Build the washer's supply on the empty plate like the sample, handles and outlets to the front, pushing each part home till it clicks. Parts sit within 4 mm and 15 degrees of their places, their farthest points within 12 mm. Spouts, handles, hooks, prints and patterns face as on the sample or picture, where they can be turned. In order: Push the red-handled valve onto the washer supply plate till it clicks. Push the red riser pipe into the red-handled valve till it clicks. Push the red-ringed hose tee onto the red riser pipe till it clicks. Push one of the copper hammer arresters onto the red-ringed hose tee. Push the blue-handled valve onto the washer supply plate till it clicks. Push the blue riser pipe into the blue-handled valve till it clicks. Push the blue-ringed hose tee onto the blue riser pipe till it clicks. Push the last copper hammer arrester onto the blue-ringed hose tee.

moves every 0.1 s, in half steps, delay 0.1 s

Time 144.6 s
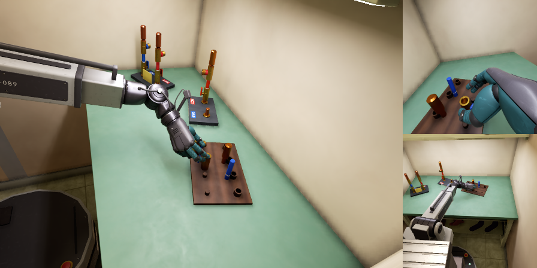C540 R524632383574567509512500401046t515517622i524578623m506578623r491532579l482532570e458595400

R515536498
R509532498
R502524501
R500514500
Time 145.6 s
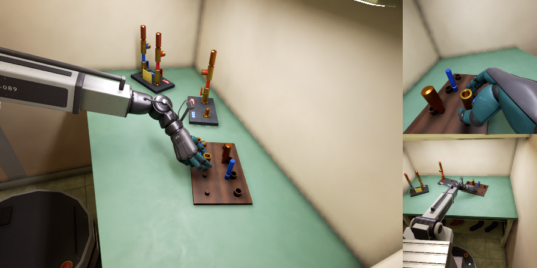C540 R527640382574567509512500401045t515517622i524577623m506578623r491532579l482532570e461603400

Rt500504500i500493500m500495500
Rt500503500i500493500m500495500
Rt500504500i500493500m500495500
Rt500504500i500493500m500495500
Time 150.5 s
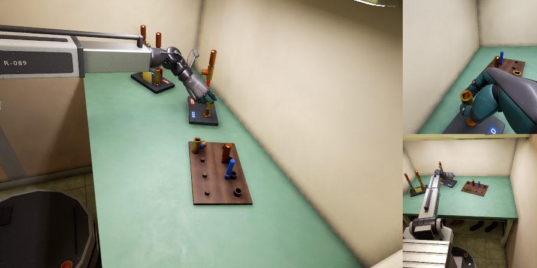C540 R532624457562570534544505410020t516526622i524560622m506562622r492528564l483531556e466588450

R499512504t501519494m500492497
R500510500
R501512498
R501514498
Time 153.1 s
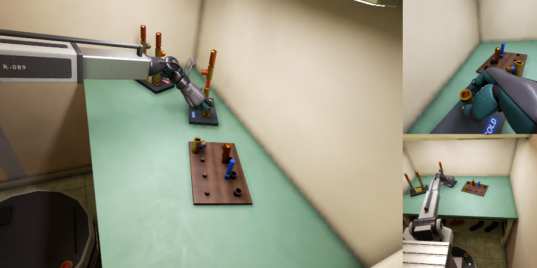C540 R531633458562570535544506411018t518528622i526559622m507562622r492528564l483531556e466596451

R502498501t500524491i497490497m499489496
R502496501t501523492
R502496501t502523492i498490497
Rt502522493m499489496
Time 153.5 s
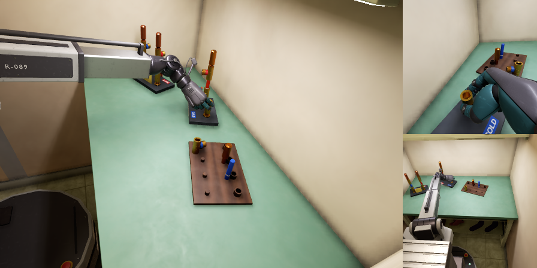C540 R532633458561571535544506410019t516527622i524559622m506562623r492528564l483531556e466595451

Rt503522493i498491498m499490496
hold
hold
R500496500
R500494500t504521493
hold
R500494500
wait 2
R500496500t503511497i499496499m500495498r500500499
R500498500t501500500i501500500m501500500r500500499l500500499
R500500500t500499500i500501500m500501500r499500500l499500500
Rr499500500l500500501
Rt500499500i499500500m499501500r500500501l500500501
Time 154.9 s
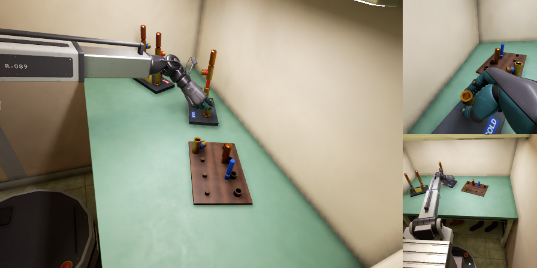C540 R531632458561571535544507410023t515525623i524561623m506564623r492528564l482531556e466594451

R502498499i500501500r501500500l501500500
Rt500496499i500505500m500505499l501500501
Rt500494499i500513500m500508499r500500504l500500506
Rt500492500i500514500m501511500r499502509l500499507
Rt500494500i500511500m501509500r499502509l499501507
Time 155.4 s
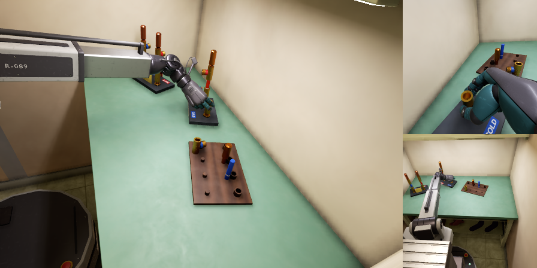C540 R532632458562571535544507410032t515522622i523567623m506569623r493528566l483531558e466594451

Rt500498500r499501505l500501504
Rt500504500i501500500m500499500r499502506l500502508
R500486500t500506500i500495500m500495500
R501466498t501507499i500497500m500498500r500501502l500501504
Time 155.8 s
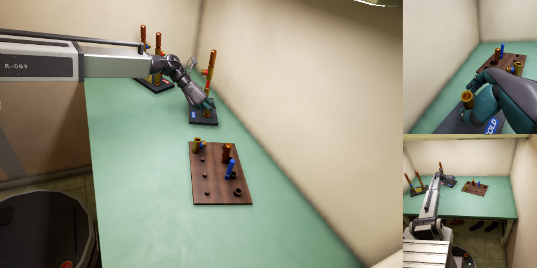C540 R532632458562571535544507410045t515517622i524577623m507577623r491530575l482531566e466594451

R504456478500502500500t500502500i500499500r500500501l500501502
R509456446501502498500i500499500m500499500r500500499
R511464420499502496500t501506499i500496500m500496500r500499498l500500499
R513470406t501513496i499492499m500492498r500499496l501499496
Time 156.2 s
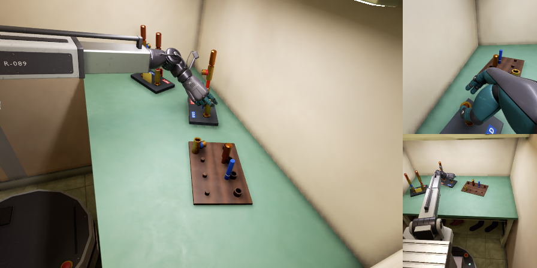C540 R532624453562570534543506410037t515522622i524574623m506575623r491532579l482532570e466587446

R512476401499500496500t500499500i500499500m500499500r500500499l500500501
R512482399t499495501i500502500r500500501
R512486401499502498500m500504501l500501502
R514488402499502498500t500497501i500502500l500500502
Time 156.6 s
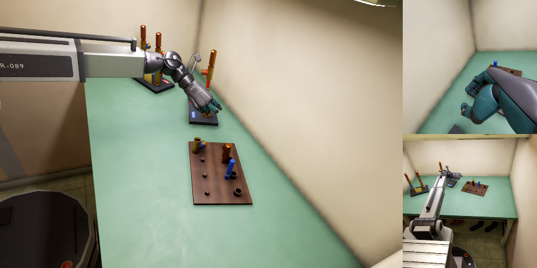C540 R535618431564569534543505410030t515526621i524570623m506571622r491531578l482532569e466583428

R514490402499502498500l500500501
R512492399499502496500
R512496399
R512498399499502498500
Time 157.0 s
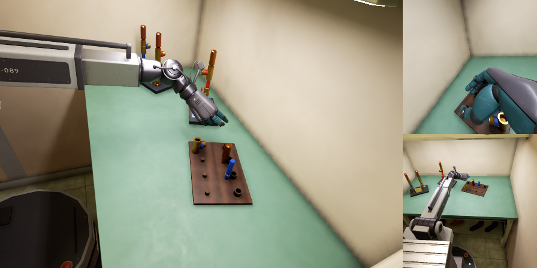C540 R537616409566567533542503409035t515523622i524572623m506573623r491531579l482532570e467582409

R512502401499502498500
R512506401499502498500
R513512406499502496500
R513520412
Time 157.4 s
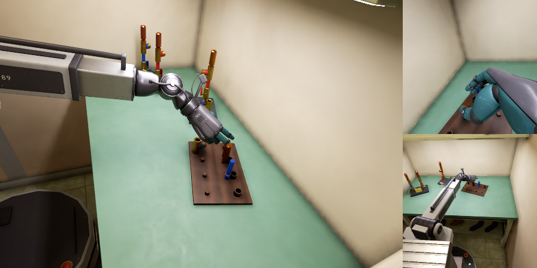C540 R539616390567567532542502409035t515523622i524572623m506573623r491531579l482532570e468583391

R509528434499502498500
R504532457
R502526480
hold
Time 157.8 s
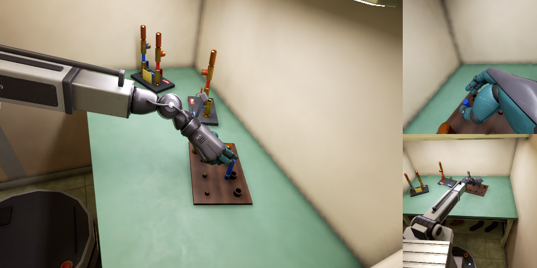C540 R542622372569565531541501409035t515523622i524572623m506573623r491531579l482532570e469589379

R502502501500502500500
hold
hold
R508510502
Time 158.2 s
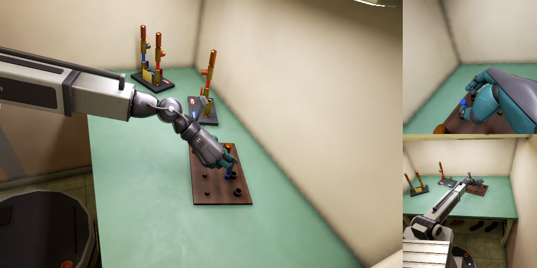C540 R542623371570565531540500408035t515523622i524572623m506573623r491531579l482532570e469590379

R519524506
R523534507
R519538506
R512536503
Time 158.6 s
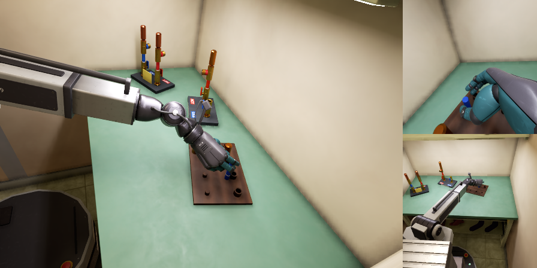C540 R545627372569565531540500408035t515523622i524572623m506573623r491531579l482532570e472594379

R505532504
R502520501
hold
hold
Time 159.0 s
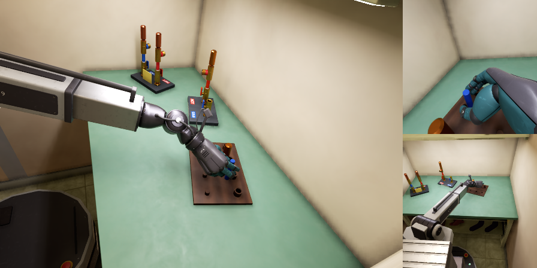C540 R546634373570565531540500408035t515523622i524572623m506573623r491531579l482532570e474599380

Rt500501500i500501500
Rt500505500i500497500m500497500
Rt500506500i500496500m500495500
hold
Rt500505500i500496500m500495500
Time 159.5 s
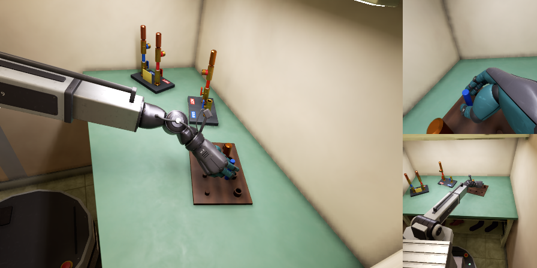C540 R546634373569565531540500408027t515527622i524570623m506569623r491531579l482532570e474599380

Rt500504500i500496500m500496500
Rt500504500i500496500m500495500
Rt500504500i500496500m500495500
Rt500504500i500496500m500495500
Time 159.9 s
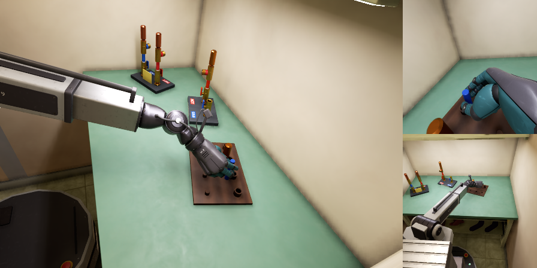C540 R546634373569565531540500408018t515532622i524565623m506564623r491531579l482532570e474599380

Rt500505500i500496500m500495500
Rt500499500i500496499m500501500
Ri500496499
Ri500499500m500501499
